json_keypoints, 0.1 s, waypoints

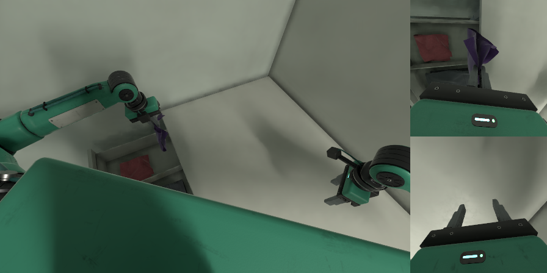R 358 -340 936, 1 0 -100, 93 -37 1, 66. L 467 309 940, 13 -17 -98, 46 -86 21, 5. Base. Head 14 57. Camera 121 17 1481, 52 13 -84, 24 -97 0
{"right": {"points": [356.8, -340.4, 1056.0, 317.9, -324.5, 935.7, 397.4, -356.5, 936.3]}, "left": {"points": [451.7, 330.2, 1057.2, 472.8, 298.5, 942.7, 461.1, 320.2, 937.3]}, "base": [0.0, 0.0, 0.000], "head": [0.247, 0.998]}

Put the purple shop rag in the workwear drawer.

{"right": {"points": [357.3, -341.0, 1055.6, 318.4, -324.9, 935.3, 397.9, -357.0, 935.8]}, "left": {"points": [446.4, 344.0, 1034.4, 470.6, 312.2, 920.6, 456.5, 331.8, 914.8]}, "base": [-0.2, 0.1, 0.001], "head": [0.236, 0.994]}
